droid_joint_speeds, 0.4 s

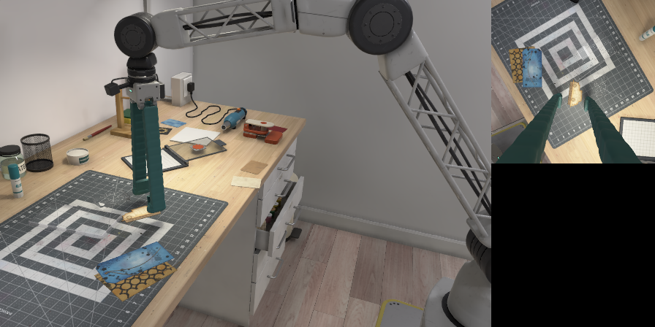R joints -22 34 68 0 78 -37, 936 357 837, 0 0 -100, 86 -51 0, 80. Torso joints 132. Camera 295 1148 1412, 38 -82 -43, -90 -44 5

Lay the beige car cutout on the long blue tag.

[0.01, 0.03, -0.02, 0.01, -0.02, -0.01, 0.71, 0.000]
